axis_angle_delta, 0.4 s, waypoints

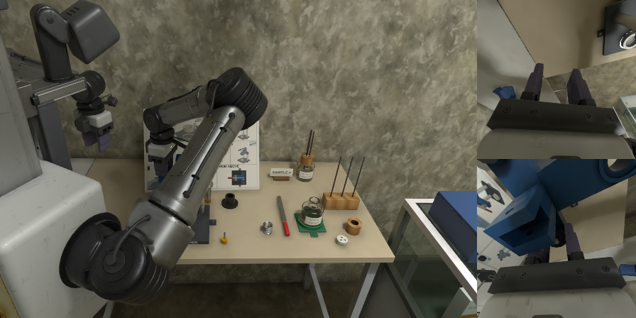R 460 23 183, 0 0 -100, -97 -23 0, 27. L 382 200 259, 0 0 -100, 1 -100 0, 42. Base. Camera -232 -535 763, 78 35 -52, 44 -90 6

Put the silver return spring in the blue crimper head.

right position: 0.0 0.0 0.0; rotation: -0.02 0.00 -1.00 0.7; gripper: 4.1
left position: 0.0 0.0 0.0
base: 0.0 0.0 0.0
